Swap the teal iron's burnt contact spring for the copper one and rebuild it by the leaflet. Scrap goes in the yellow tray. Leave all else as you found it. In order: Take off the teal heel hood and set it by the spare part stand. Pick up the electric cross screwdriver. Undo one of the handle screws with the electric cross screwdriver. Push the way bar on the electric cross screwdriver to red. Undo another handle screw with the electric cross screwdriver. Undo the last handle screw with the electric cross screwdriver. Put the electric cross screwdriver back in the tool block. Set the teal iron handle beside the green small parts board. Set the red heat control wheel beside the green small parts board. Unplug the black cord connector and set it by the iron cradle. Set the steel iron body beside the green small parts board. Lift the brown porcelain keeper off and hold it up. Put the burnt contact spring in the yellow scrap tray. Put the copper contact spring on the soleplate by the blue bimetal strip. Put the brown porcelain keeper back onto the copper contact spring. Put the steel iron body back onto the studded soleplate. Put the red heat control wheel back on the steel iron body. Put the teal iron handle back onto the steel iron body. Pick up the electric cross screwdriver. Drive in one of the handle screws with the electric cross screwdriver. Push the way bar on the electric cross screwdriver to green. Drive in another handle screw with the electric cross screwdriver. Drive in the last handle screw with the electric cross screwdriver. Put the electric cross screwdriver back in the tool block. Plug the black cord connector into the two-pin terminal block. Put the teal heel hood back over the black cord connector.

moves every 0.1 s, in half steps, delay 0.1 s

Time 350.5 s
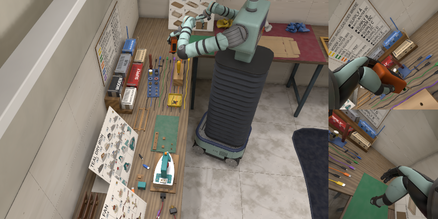C548 R561805747500600500409500542052t513507605i520572605m505572606e646791759 L511801686497600499600503503037t514487605i521437605m506439605e526768612

hold
hold
hold
hold
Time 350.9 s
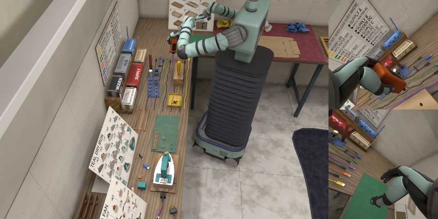C548 R561805747500600500409500542052t513507605i520572605m505572606e646791760 L511801686497600500600503503037t514487605i521437605m506439605e526768613

L509494500
L532496492
L554502483
L552516482
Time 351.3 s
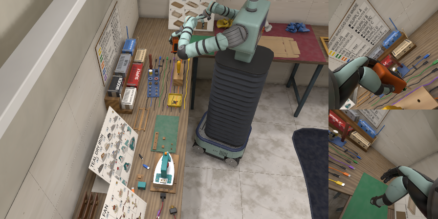C548 R561805748500600500409500542052t513507605i520572605m505572606e647791760 L515801685497600500600503503037t514487605i521437605m506439605e527768613

L538526487
L520518492499500498500
hold
hold
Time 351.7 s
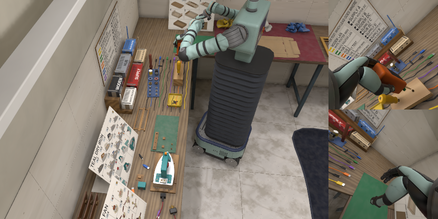C548 R561805747500600500409500542052t513507605i520572605m505572606e647791760 L522806683497600499600503503037t514487605i521437605m506439605e528771612

hold
L504494498
Lt503473493
hold
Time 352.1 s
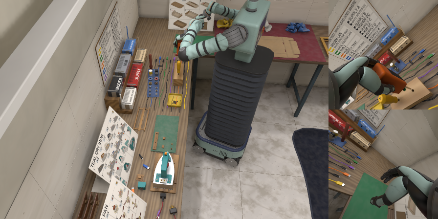C548 R561805747500600500409500542052t513507605i520572605m505572606e647791760 L522806683497600499600503503037t514487605i521437605m506439605e528771612

hold
L501496497
hold
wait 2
L504506495
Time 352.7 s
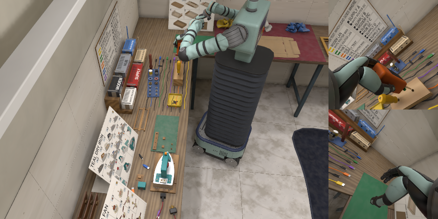C548 R561805747500600500409500542052t513507605i520572605m505572606e647791760 L522806683497600499600503503037t515487605i521437605m506439605e528771612

L506516495
L505516497
L504514498
L501512497500502500500
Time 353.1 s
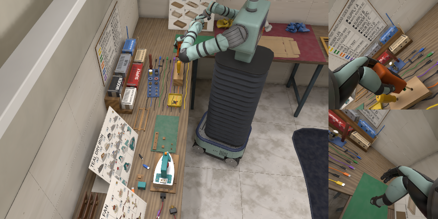C548 R561805747500600500409500542052t513507605i520572605m505572606e647791760 L523809683497600499600503503037t515487605i521437605m506439605e529773612

L501516497502506499500
L500524496502512499500
L497530495502518499500
L496544493501522497500t500472493i497512497m499511497
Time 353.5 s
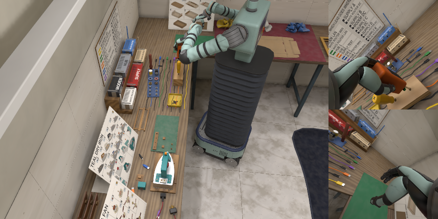C548 R561805747500600500409500542052t513507605i520572605m505572606e647791760 L522813683497600500600503496037t516487605i521437605m506440604e530775608

L496558493500522496500
L494544497501518497500
L498522496502512499500
L503510496502506499500t501473493m500513496
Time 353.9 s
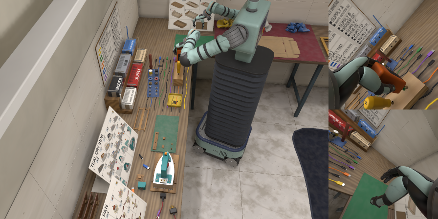C548 R560805747500600500409500542052t513507605i520572605m505572606e646791760 L521824682500600501598501482037t515487605i520436605m505439604e530776604

L504504495
L504504498
L502506499
hold
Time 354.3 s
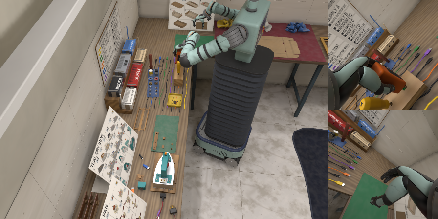C548 R561805747500600500409500542052t513507605i520572605m505572606e647791760 L522826682500600501598500480037t515487605i520437605m505439605e530776603

hold
hold
hold
hold
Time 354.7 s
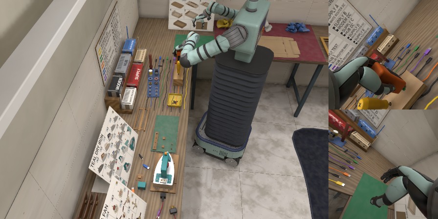C548 R561805747500600500409500542052t513507605i520572605m505572606e647791760 L521827682500600501598500480037t515487605i520437605m505439605e530777603

L501496497t501486498i500506499m500507498
Lt500501500i500501500m500501500
L502496499i500499500m500499500
Lt500501500i500498500m500498500
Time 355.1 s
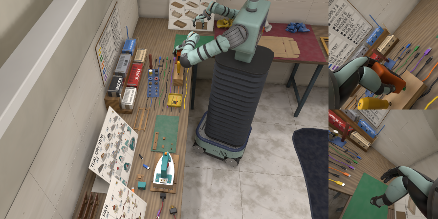C548 R561805747500600500409500542052t513507605i520572605m505572606e647791760 L521827682500600501598500480039t515489605i520436605m505438605e530777603

Lt500501500i500497500m500498500
Lt500502500i500497500m500497500
Lt499506499i500492500m500492500
Lt498508499i500491500m500489500
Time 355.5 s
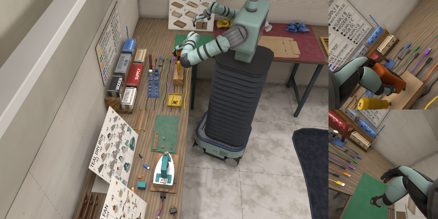C548 R561805747500600500409500542052t513507605i520572605m505572606e647791760 L522826682500600501598500480045t515491605i520433605m505435605e530777603

L501498497t498506500
hold
hold
hold
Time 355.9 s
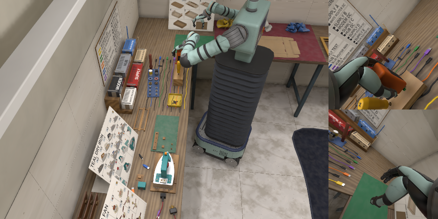C548 R561805747500600500409500542052t513507605i520572605m505572606e647791760 L522826682500600501598500480060t513497605i520424605m505425605e530777603

Lt500499500
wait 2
L501496497
L501490497
L502478499
L502460499
L501436497
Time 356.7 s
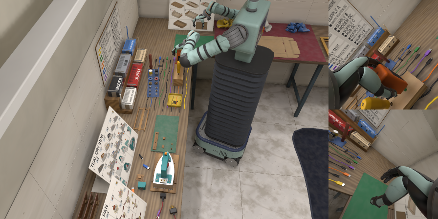C548 R561805747500600500409500542052t513507605i520572605m505572606e647791760 L522822682500600501598500480060t513497605i520424605m505425605e530775603

L501424497e482470505
L502428499e481466507
L502446499
L502474499
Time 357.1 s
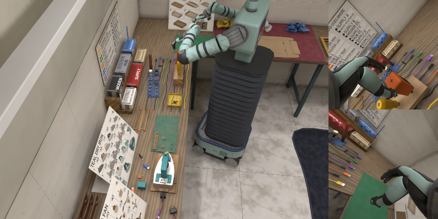C548 R561805747500600500409500542052t513507605i520572605m505572606e647791760 L522808682500600502598501480060t513497605i520424605m505425605e527770604

hold
hold
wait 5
B500501500
B499505501
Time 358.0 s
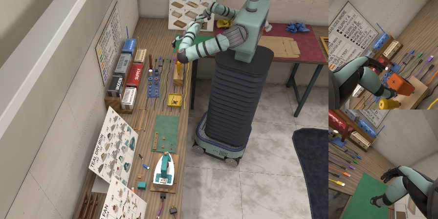C548 R561805747500600500409500542052t513507605i520572605m505572606e646791760 L522807682500600501598500480060t513497605i520424605m505425605e526769604

B499510503
B498516504
B497522506
B496528507
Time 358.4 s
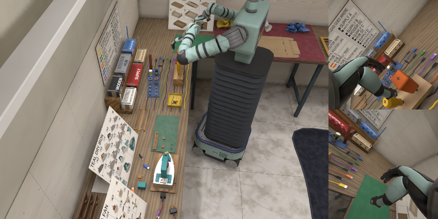C548 R558805740500600500409500540052t513507605i520572605m505572606e643791754 L519807675500600501598500481060t513497605i520424605m505425605e524769596

B496533509
B495538510
B494543511
B494548512
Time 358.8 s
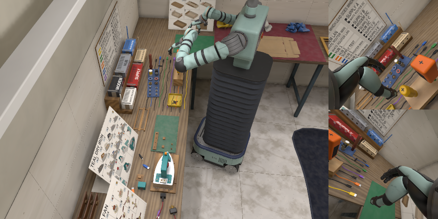C548 R550805722500600500407500538052t513507605i520572605m505572606e635791738 L513807655500600501599500484060t513497605i520424605m505425605e521769577

B493552514
B493555515
B492559515
B491562516
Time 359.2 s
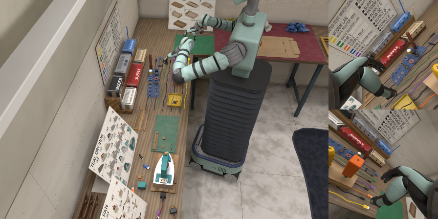C548 R539805695500600500406500533052t513507605i520572605m505572606e623791715 L505807627500600501599500489060t513497605i520424605m505425605e517769549

B491565517
B491567518
B491569518
B490570518
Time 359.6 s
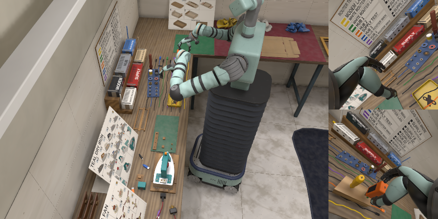C548 R528805661500600500404500528052t513507605i520572605m505572606e611791686 L498807591500600501600500494060t513497605i520424605m505425605e513769515

B490571518
B490571519
B490571519
B490570518
